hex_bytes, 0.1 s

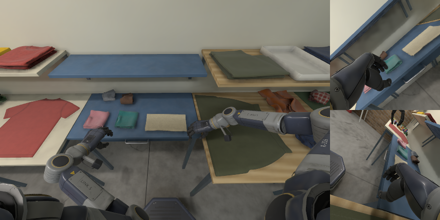R 181 644 360, -11 99 1, -99 -11 8, 43, tips 15 18 124, 21 76 125, 4 76 125, -13 76 122, -28 78 109. L -288 560 302, 8 92 39, -19 40 -90, 30, tips 15 -24 124, 21 -70 125, 4 -69 125, -12 -70 121, -27 -71 109. Base. Head 0 48. Camera 1502, 0 75 67, 100 0 0

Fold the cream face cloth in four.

80A7FE7FB8008008008E58008008008008008008008008008008008008008008008048057FA800800800AF680080080080080080080080080080080080080080080082C802806800800
